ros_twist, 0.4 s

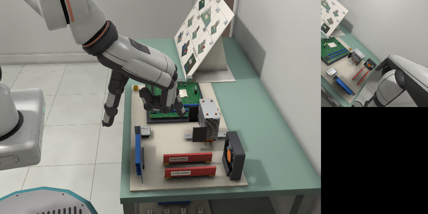R 455 -249 236, 0 0 -100, 100 0 0, 97, tips 21 -16 175, 22 143 178, 9 62 106, -14 57 94, -30 55 85. Base. Camera 356 -784 644, 19 79 -58, 97 -23 0

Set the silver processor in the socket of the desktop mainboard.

twist: {linear: {x: -0.001, y: 0.000, z: 0.000}, angular: {x: 0.00, y: 0.00, z: 0.00}}
gripper: {position: 0.097}
thumb: {thumb_x: 0.000, thumb_y: 0.000, thumb_z: 0.000}
index: {index_x: 0.000, index_y: 0.000, index_z: 0.000}
middle: {middle_x: 0.000, middle_y: 0.000, middle_z: 0.000}
ring: {ring_x: 0.000, ring_y: 0.000, ring_z: 0.000}
little: {little_x: 0.000, little_y: 0.000, little_z: 0.000}
cmd_vel: {linear: {x: 0.003, y: 0.000}, angular: {z: 0.032}}
